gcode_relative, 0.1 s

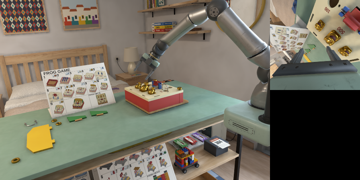R 612 377 212, 32 55 -78, -60 -52 -61, 80. Base. Camera -518 978 502, 86 -42 -29, -46 -89 -7

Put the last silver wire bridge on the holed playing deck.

M100 (base) 0.4 24.0 0.0
